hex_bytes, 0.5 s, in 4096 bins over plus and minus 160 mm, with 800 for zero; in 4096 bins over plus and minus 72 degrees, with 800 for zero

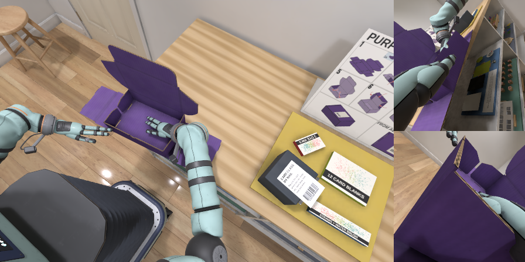R -115 662 244, -16 99 2, -75 -14 65, 25, tips 47 87 62, 22 120 82, 4 130 84. L -363 631 229, 31 95 2, -95 31 -8, 24, tips 46 -87 63, 22 -121 81, 5 -127 89. Base. Camera 1440, 1 93 38, 100 -1 0

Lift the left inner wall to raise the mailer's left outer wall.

81D80381B7E57BC838DF88008008008008008007F27EA8057E6A8979F7FD7F17E1AD180080080080080080080980F81B8047FF800
